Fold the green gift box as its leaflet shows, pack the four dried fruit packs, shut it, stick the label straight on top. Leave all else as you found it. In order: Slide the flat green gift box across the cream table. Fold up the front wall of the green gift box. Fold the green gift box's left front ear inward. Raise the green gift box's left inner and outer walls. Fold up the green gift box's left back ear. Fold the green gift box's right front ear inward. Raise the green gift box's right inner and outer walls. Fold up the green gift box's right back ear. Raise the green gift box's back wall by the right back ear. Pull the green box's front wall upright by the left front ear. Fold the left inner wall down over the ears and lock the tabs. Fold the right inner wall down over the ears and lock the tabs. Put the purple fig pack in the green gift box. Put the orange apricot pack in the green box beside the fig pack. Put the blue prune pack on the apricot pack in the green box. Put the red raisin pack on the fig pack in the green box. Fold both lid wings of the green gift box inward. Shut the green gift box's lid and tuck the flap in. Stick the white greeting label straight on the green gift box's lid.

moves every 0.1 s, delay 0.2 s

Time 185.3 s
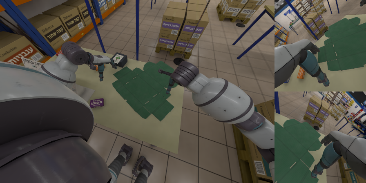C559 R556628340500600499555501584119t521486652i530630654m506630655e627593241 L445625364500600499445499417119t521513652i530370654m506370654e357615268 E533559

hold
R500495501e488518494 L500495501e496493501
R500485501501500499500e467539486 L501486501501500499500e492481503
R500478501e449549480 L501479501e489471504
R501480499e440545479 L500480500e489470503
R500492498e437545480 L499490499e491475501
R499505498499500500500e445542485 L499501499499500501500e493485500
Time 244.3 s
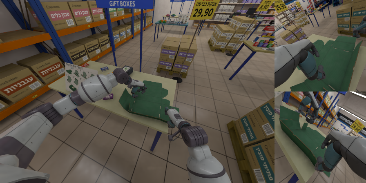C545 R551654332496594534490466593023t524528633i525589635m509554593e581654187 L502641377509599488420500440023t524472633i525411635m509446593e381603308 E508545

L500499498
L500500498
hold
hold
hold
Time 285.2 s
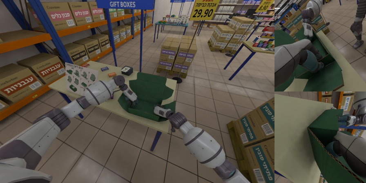C545 R548673370526556579405500531000t521546652i531563655m507563652e618637225 L485667373501600502409500541000t522455653i530436654m506436654e388612306 E508545

Lt500500499i500499500m500499500
Lt500502500i500497500m500497500
Lt500506500i500487501m500490500
Lt500511500i500486500m500487500
Lt500512500i500486500m500486500
L500501502t500512501i500489500m500487501
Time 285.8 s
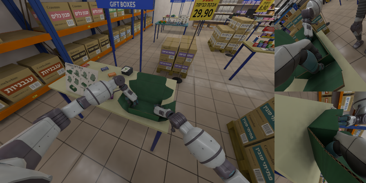C545 R548673370526556579405500531000t521546652i531563655m507563652e618638225 L485667373501600502409500541011t522460653i530428655m506428654e388612306 E508545

Lt500511501i500489500m499488501
Lt500510500i500489500m499489500
Lt500506500
Lt500502500
Lm500499500
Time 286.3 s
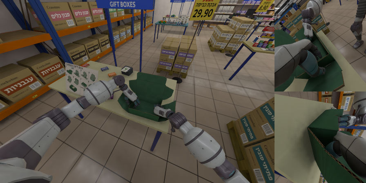C545 R548673370526556579405500531000t521546652i531563655m507563652e618638225 L485667373501600502409500541047t522477653i530409654m506409654e388612306 E508545

Lt500499500
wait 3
L501498502
L500484501
L499468500
L496457501500499499500
L493456504500497497500
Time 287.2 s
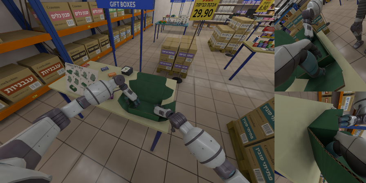C545 R548673370526556579405500531000t521546652i531563655m507563652e618638225 L485664373501600502409500541050t521478653i530407654m505407654e388611306 E508545

L484457511502494492500
L476461519503490488500
L469472523503488486500
L468483524504488485500
L468495523504487485500
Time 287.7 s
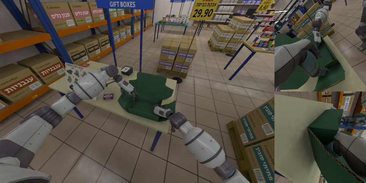C545 R548673370526556579405500531000t521546652i531563655m507563652e617638225 L479642376510599506406507534050t521477653i530407654m505407654e379605305 E508545

L468501522504487485500e477506471
L468505522504487485500e480508471
L468505522505487485500e485511471
L469506522505487485500e490514471
L470507521505488485500e494516473
